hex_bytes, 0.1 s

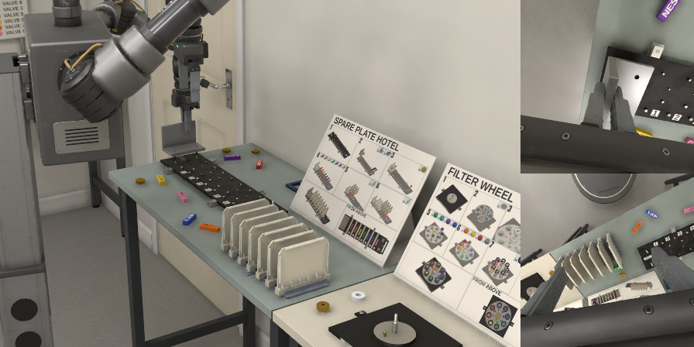R -168 513 1830, 0 100 0, -30 0 95, 110. L -244 830 2512, 0 100 0, 52 0 -85, 10. Base. Camera 947, 0 37 93, 100 0 0

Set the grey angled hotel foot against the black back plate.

80080080080080080000080280281A7FD7F3800FFF800800800
